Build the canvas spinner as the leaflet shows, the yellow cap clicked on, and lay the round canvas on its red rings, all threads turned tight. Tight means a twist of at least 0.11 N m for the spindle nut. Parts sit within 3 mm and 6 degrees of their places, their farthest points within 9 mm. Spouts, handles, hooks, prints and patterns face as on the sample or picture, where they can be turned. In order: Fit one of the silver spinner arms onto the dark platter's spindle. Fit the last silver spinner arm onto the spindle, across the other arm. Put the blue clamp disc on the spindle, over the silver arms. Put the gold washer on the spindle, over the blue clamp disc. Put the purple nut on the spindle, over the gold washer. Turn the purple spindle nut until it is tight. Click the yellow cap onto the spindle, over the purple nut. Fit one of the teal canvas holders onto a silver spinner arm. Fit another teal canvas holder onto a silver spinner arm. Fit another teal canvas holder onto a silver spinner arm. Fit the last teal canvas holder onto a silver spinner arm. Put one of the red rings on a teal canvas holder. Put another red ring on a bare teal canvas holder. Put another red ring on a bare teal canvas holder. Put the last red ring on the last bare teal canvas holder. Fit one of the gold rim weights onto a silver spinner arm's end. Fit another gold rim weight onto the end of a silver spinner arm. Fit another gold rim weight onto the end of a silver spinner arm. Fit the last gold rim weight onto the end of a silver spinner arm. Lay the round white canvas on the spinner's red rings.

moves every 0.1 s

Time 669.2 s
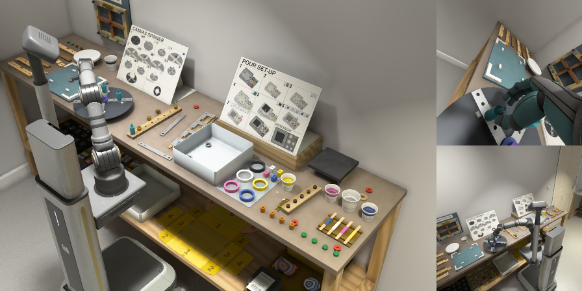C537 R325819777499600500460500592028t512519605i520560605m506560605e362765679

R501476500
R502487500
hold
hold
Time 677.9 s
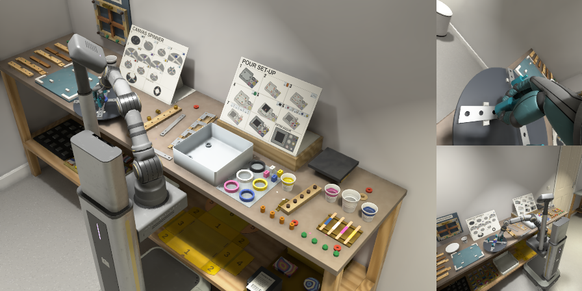C537 R347824758501600500420501560015t512527604i520555605m506554605e400772672

hold
hold
R502502499
R503504499
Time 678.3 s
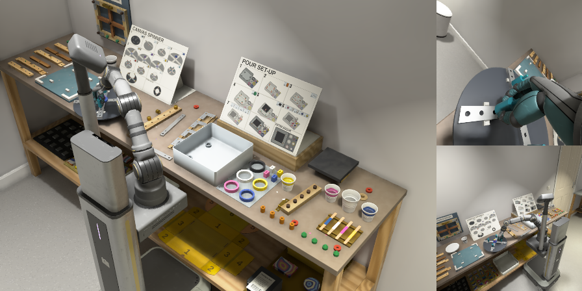C537 R347825758500600500420500560015t512527604i520555605m506554605e400772672

R502505500
R501505502
R501506501
R501506500
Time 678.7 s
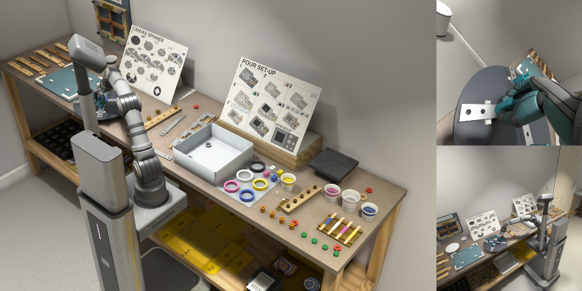C537 R347827758500600500420500560015t512527604i520555605m506554605e400773673

R501506499
R501506499
hold
hold
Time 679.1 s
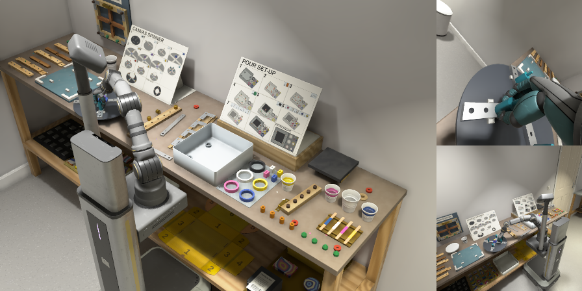C537 R347829758500600500420500560015t512527604i520555605m506554605e400773673

hold
Rt500506498i500497499m500497499
Rt500499500i500499500m500499500
Ri500501500m500501500
Rt500499500i500502500m500502500
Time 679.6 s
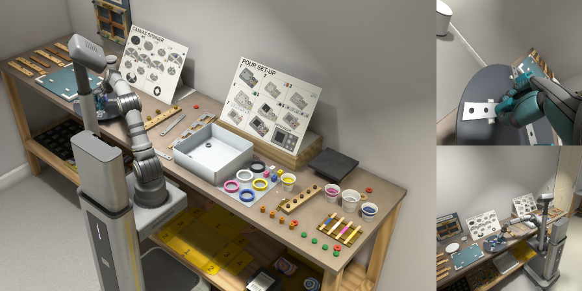C537 R347829758500600500420500560018t512525604i520555605m506555605e400773673

Rt500499500i500503500m500503500
Rt500498500i500503500m500503500
Rt500497500i500503500m500503500
Rt500496500i500501500
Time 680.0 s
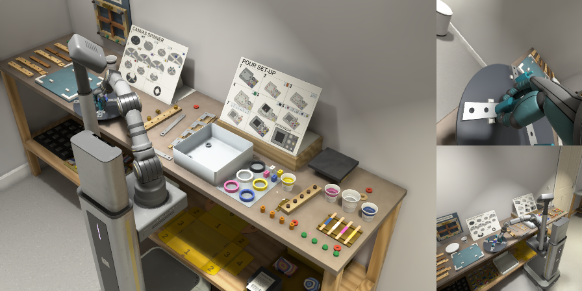C537 R347829758500600500420500560023t512523604i520559605m506558605e400773673

hold
hold
Rt501499500i500501500
Rt501499500
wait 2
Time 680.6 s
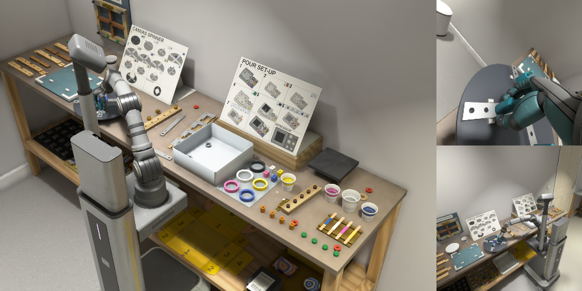C537 R347829758500600500420500560027t513520604i520560605m506559605e400773673

R501483500
R501470500
R501472500e495500497
R501486500e490501496
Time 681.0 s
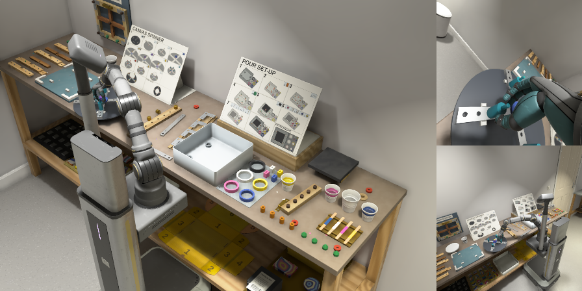C537 R347821758500600500420500560028t513519604i520560605m506559605e400772672

Re488502496
R502497500t500498500i500501500m500502500e489502496
R506482497500502500500t500496500i500503500m500504500e495498493
R513462493500504500500e502492489
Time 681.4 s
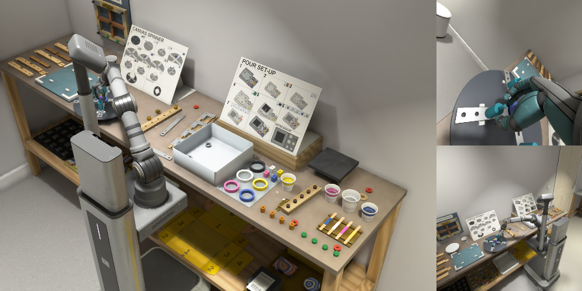C537 R348818758500600500421500561032t513517604i520562605m506562605e396773670

R528461485500510500500e513482476
R544476477500516500500e523474462
R555494470500520500500e532473453
R559501467500522500500
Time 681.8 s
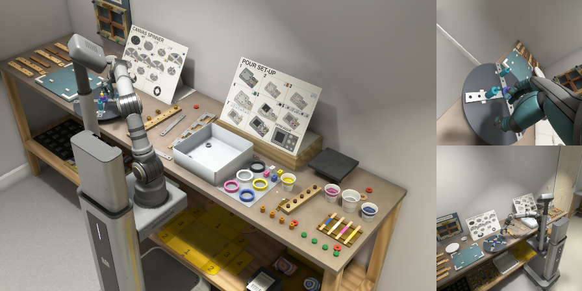C537 R361810751500600500432500573035t513516604i520563605m506563605e404764658

R559504467499522500500
R559504467499522500500
R559503468500521500500
R559503467500522499500
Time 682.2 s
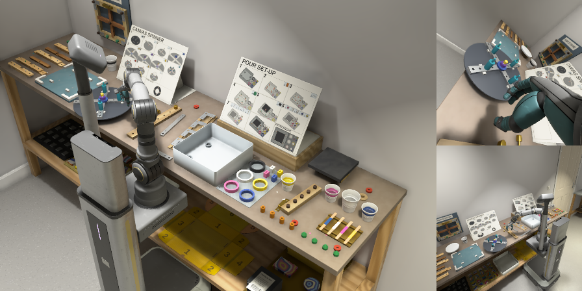C537 R385811738499600501457499590035t513516604i520563605m506563605e420760642

R559503468500522499500
R559503468499522499500
R560503468499522499500
R560503467499522499500e516512458
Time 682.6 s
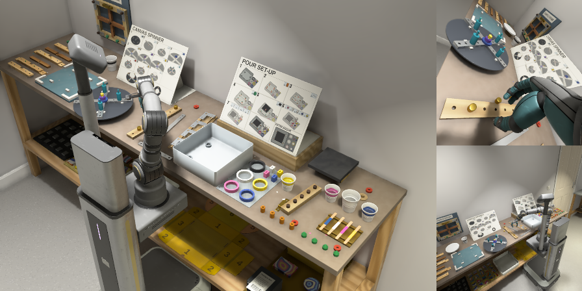C537 R404813727499600500480500598035t513516604i520563605m506563605e432762626

R560503468500522499500e511514458
R560503468500522500500e505515460
R560503468499522500500e498515463
R560502468499523499500e493514466
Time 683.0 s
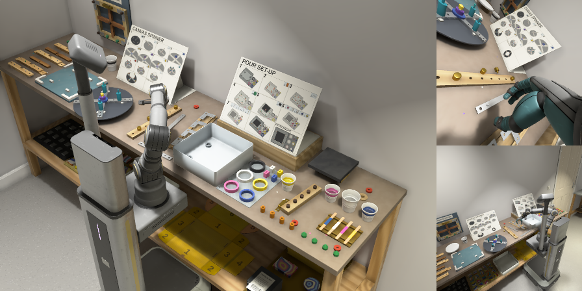C537 R428814714499600501511500599035t513516604i520563605m506563605e435768611

R559502467499523499500
R559503467499523499500
R559503465499522499500
R558503464499522499500
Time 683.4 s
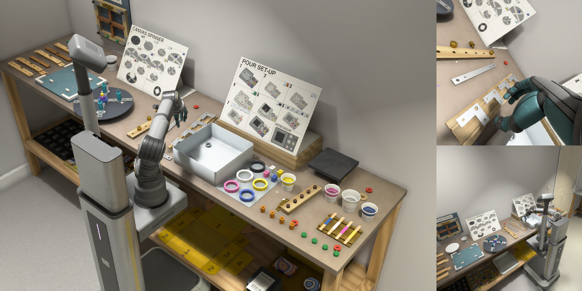C537 R450816702499600501538500592035t513516604i520563605m506563605e431772601

R557503462499523499500e482510483
R556502461499523499500e485510485
R554502459499523499500e494513484
R553502457500523499500e502516483
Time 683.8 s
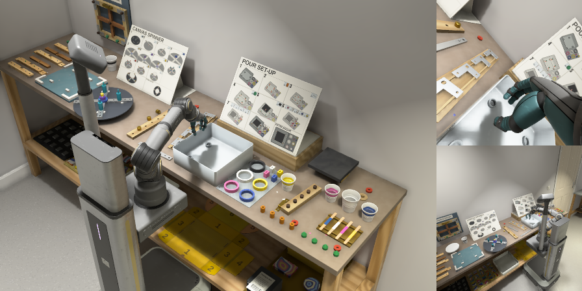C537 R469817688499600500563500578035t513516604i520563605m506563605e426777594

R551503455500523500500e504517483
R550503453499523500500e504517484
R549502451499523499500e501515487
R547502450499523499500e499513489
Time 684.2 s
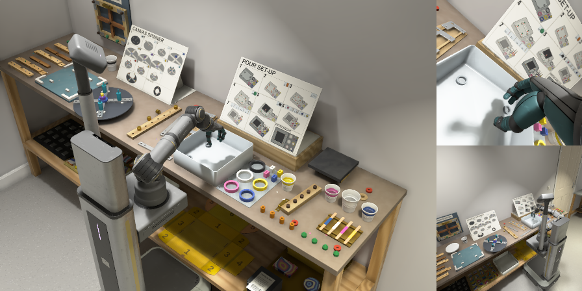C537 R487818671499600501582500557035t513516604i520563605m506563605e428783588

R546502449499523499500e498512491
R544503448499523499500e497508494
R544502447499523499500e498506495
R544502446499523499500e498501499
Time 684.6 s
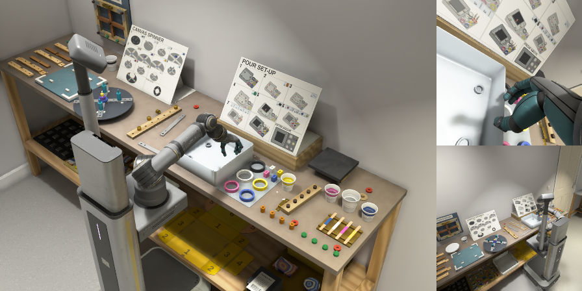C537 R501820655500600501593500536035t513516604i520563605m506563605e427787585

R544502446499523500500e499496503
R543502446499523500500e501492506
R543502446499523499500e504491508
R543502446499523499500e508491509
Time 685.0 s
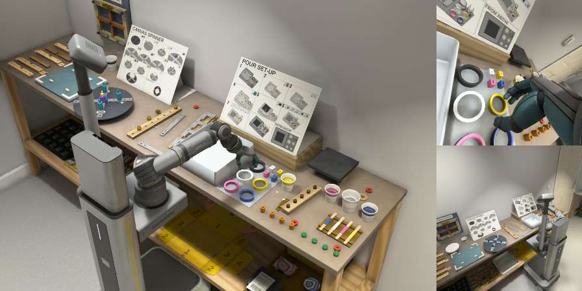C537 R517821636499600502600501509035t513516604i520563605m506563605e428786586

R543502446498523499500e513492509
R543501446498523499500e518493510
R543501446499523499500e523495510
R543501446499523499500e527498510
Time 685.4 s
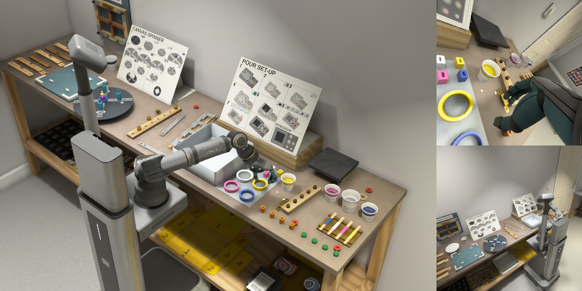C537 R534823615499600501597501477035t513516604i520563605m506563605e434784589

R543501446499523499500e531502510
R543501446499523499500e535507511
R543501446499523499500
R542501446499522499500
